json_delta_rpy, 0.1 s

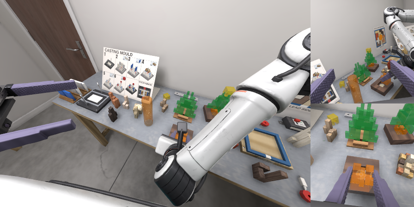R 371 -58 96, 70 -17 -69, -23 -97 0, 44. L 282 247 341, 58 -80 -14, -81 -58 -5, 128. Base. Camera 149 14 516, 68 12 -72, 18 -98 0

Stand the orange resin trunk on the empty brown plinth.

{"right": {"position": {"x": 0.4, "y": -0.4, "z": -1.3}, "grip": 0.26}}
